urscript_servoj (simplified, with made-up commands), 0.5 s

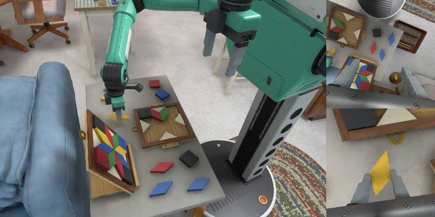R joints 84 45 -111 102 -102 66 -110, 569 -238 62, 1 -1 -100, 16 99 -1, 37. L joints 117 33 -81 123 -59 95 -86, 391 78 464, 0 -1 -100, 0 100 -1, 79. Torso joints 656. Camera 712 411 724, -35 -63 -69, -90 44 5
right: servoj([1.4676, 0.7825, -1.9377, 1.7802, -1.7757, 1.1523, -1.9171])
right: rq_move(169)
left: servoj([2.0437, 0.5678, -1.4205, 2.1521, -1.0316, 1.6646, -1.4977])
left: rq_move(71)
set_torso([0.656])

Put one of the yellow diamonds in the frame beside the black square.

right: servoj([1.4566, 0.8038, -1.9841, 2.0839, -1.9278, 1.1862, -1.5877])
right: rq_move(180)
left: servoj([2.0433, 0.5675, -1.4209, 2.1508, -1.0323, 1.6651, -1.4988])
